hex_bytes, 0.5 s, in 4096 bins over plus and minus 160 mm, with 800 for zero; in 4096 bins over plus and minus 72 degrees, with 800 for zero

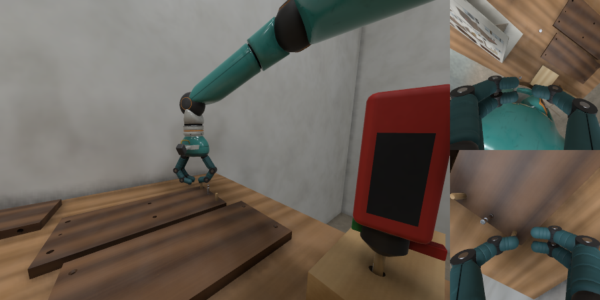R -90 166 445, 1 100 0, -98 1 22, 16, tips 0 -17 126, 12 16 130, -12 16 130. L -189 -152 -7, -1 100 1, 46 0 89, 17, tips 0 18 130, 12 -16 130, -12 -16 130. Base. Camera 198, 0 14 99, 100 0 0

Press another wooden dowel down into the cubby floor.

8007FD84B800800800DB38007EF82F800800800800800800800800800800800800DCD800800800800800800800800800800800800
